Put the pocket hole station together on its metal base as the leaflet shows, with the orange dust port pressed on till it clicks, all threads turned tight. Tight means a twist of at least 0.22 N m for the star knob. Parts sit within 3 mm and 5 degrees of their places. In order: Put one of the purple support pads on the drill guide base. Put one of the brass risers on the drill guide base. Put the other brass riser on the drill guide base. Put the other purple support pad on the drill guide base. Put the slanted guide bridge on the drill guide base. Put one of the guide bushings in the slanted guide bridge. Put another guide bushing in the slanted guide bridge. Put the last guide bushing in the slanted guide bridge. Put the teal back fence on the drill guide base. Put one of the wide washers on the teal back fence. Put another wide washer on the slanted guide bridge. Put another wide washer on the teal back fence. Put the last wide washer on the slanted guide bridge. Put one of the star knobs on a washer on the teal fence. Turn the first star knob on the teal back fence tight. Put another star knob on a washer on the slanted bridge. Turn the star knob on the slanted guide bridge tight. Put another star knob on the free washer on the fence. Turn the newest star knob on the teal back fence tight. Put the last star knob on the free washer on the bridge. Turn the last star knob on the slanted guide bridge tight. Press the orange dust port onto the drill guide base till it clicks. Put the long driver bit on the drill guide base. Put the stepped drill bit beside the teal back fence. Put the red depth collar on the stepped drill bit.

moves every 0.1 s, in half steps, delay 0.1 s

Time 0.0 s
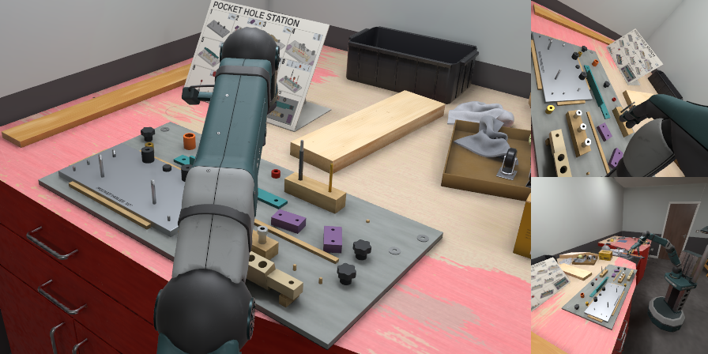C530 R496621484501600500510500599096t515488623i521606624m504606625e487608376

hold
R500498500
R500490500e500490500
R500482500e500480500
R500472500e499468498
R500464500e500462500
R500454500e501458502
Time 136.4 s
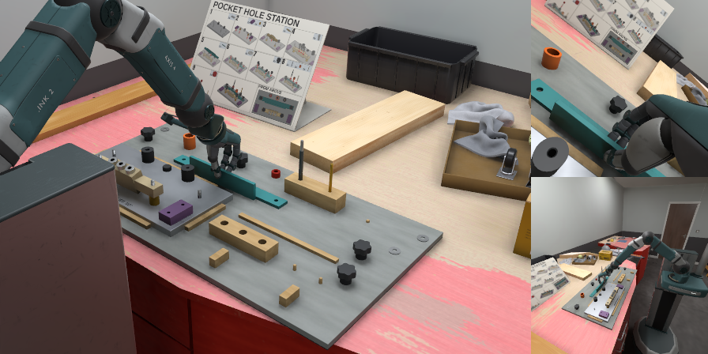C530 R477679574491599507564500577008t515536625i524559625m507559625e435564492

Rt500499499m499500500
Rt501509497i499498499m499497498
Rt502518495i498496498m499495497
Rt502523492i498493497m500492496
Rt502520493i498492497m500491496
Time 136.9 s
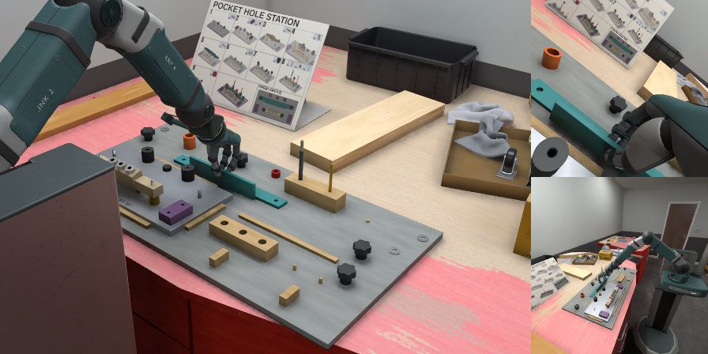C530 R477679574491599507564500577004t515538624i524557625m506557625e435564492

Ri499491497
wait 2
R500492500
R500486500
R500482500
R497484499
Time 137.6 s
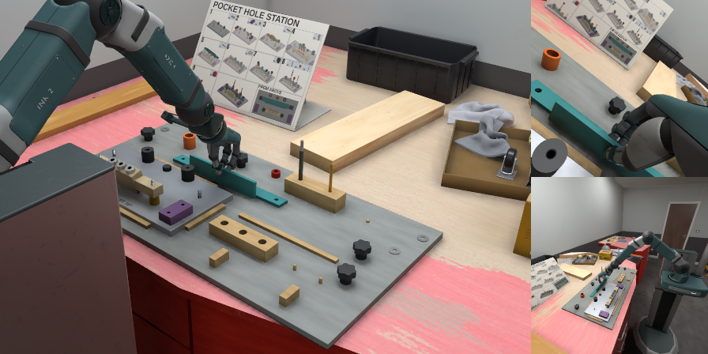C530 R477678574491599507564500577003t515540624i524557625m507557625e435564492

R497488499
R500494500
hold
hold
R499482498501498497500
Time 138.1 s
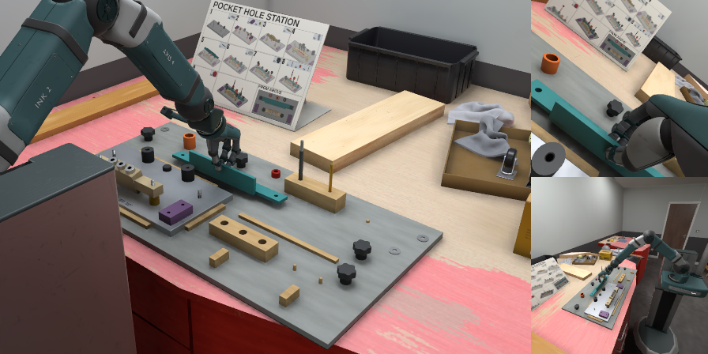C530 R477676574491599507564500577003t515540624i524557625m507557625e434562491

R495464491
R488446472502500499500
R479444452502502499500
R472454431504502499500
R466472419503502497500
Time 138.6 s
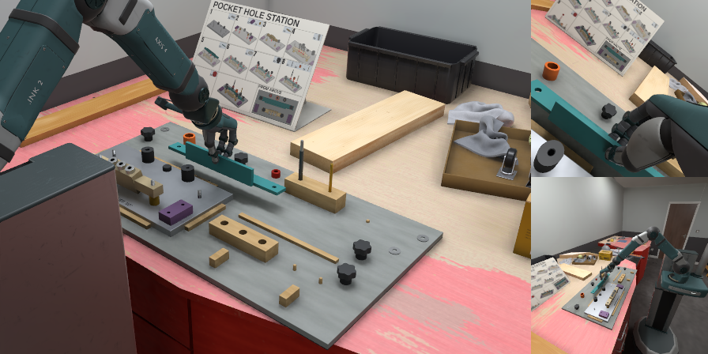C530 R475667569492599508564498577003t515540624i524557625m507557626e431554485

R465486415503502497500
R466492421503502497500
R475496439t501517493m499489495
R483498457502502499500
R493498479
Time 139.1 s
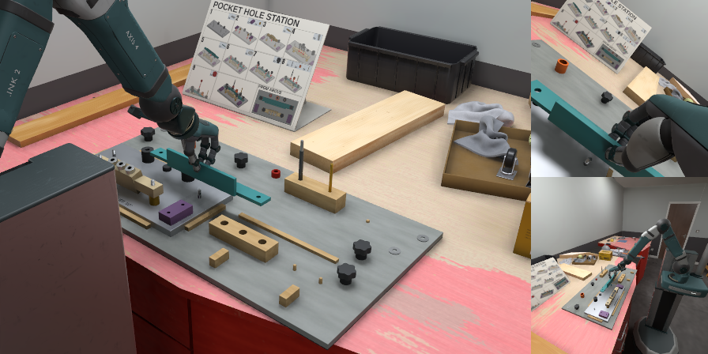C530 R467663550495599512565494576003t515540624i524557625m507557626e425543473

R497498492
hold
hold
B501500500
B509500500
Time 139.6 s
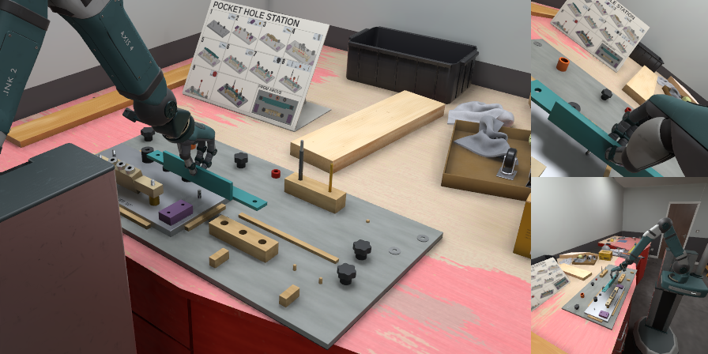C530 R466662547495599513565493575003t515540624i524557625m507557626e424542472

B522500501
B538500502
B551500502
B558500503
B559500503
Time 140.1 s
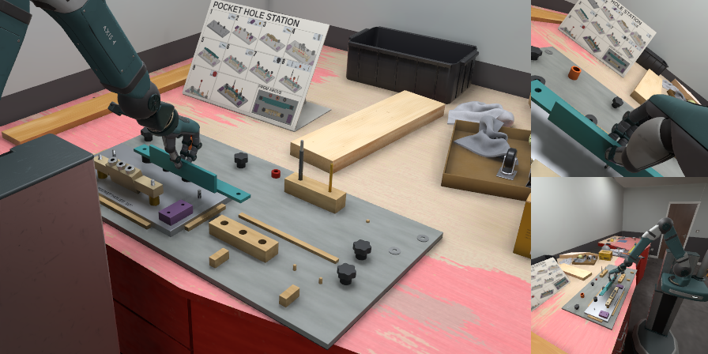C530 R455662556495599513565494576003t515540624i524557625m507557626e413542481

B555500503
B546500502
B531500502
B515500501
hold
